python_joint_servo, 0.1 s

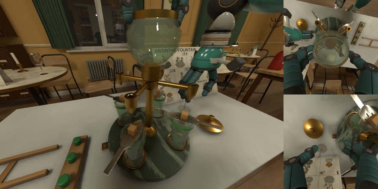R joints 81 56 -69 100 83 -85 -50, 481 -179 140, 1 0 -100, -35 94 0, 66, tips 0 -42 145, 12 41 147, -12 41 147. L joints 108 33 -62 90 -81 103 -161, 430 -18 341, 0 0 -100, -46 89 0, 86, tips 0 53 146, 12 -50 147, -12 -50 147. Torso joints 467. Base. Head 1 30. Camera 198 2 301, 87 2 -50, 2 -100 0
right.servo_j([1.412, 0.984, -1.200, 1.740, 1.454, -1.489, -0.871])
right.gripper.move(0.066)
right.move_thumb(0.000, -0.042, 0.145)
right.move_index(0.012, 0.041, 0.147)
right.move_middle(-0.012, 0.041, 0.147)
left.servo_j([1.882, 0.581, -1.075, 1.574, -1.406, 1.800, -2.808])
left.gripper.move(0.086)
left.move_thumb(0.000, 0.053, 0.146)
left.move_index(0.012, -0.050, 0.147)
left.move_middle(-0.012, -0.050, 0.147)
torso.move(0.467)
base.move(0.000, 0.000, 0.000)
head.move(0.017, 0.523)

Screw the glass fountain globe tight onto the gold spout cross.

right.servo_j([1.417, 0.988, -1.197, 1.746, 1.455, -1.492, -0.868])
right.move_index(0.012, 0.042, 0.147)
left.servo_j([1.913, 0.595, -1.112, 1.575, -1.379, 1.772, -2.525])
left.gripper.move(0.094)
left.move_thumb(0.000, 0.058, 0.146)
left.move_index(0.012, -0.056, 0.147)
left.move_middle(-0.012, -0.056, 0.147)
torso.move(0.466)
head.move(0.020, 0.523)
